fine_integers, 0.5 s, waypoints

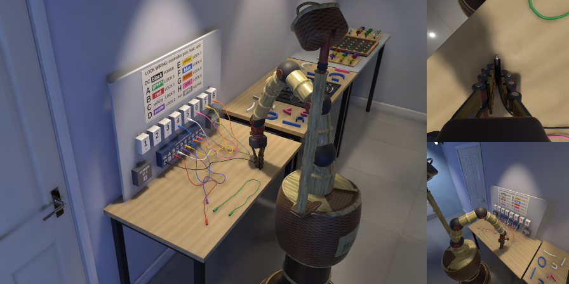R 482 -104 21, -12 0 -99, 36 93 -4, 11. Base. Camera -832 1452 1453, 62 -57 -54, -67 -74 1
48168,-10431,2079,-5619,-29756,335,1061,0,0,0

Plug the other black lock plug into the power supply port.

49935,-5955,10850,-9228,-28826,-4,0,-17,7,0
